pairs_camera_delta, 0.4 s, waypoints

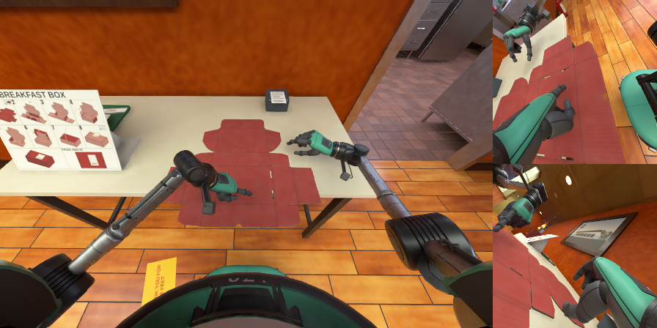R 190 -64 659, -71 7 70, -60 -57 -56, 30, tips 15 16 124, 15 77 125, 6 44 75, -10 40 67, -21 40 59. L -81 127 553, -25 65 71, -88 16 -45, 0, tips 26 -84 88, 27 -144 96, 5 -40 63, -10 -38 58, -21 -38 54. Base. Head 0 48. Camera 1348, 0 -62 -79

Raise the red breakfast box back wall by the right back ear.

R: position x=+0 y=+0 z=+0 rotation rx=+0.0 ry=+0.1 rz=+0.0 grip=-1 thumb thumb_x=+0 thumb_y=+0 thumb_z=+0 index index_x=+0 index_y=+0 index_z=+0 middle middle_x=+0 middle_y=+0 middle_z=+0 ring ring_x=-1 ring_y=+0 ring_z=+0 little little_x=+0 little_y=-1 little_z=+0 | L: position x=-29 y=+76 z=-32 rotation rx=+2.1 ry=+2.0 rz=-11.4 thumb thumb_x=+1 thumb_y=+0 thumb_z=+0 index index_x=+0 index_y=+0 index_z=+0 ring ring_x=+0 ring_y=+0 ring_z=+1 little little_x=+1 little_y=+0 little_z=+0 | base forward=+0 left=+0 turn_left=+0.0
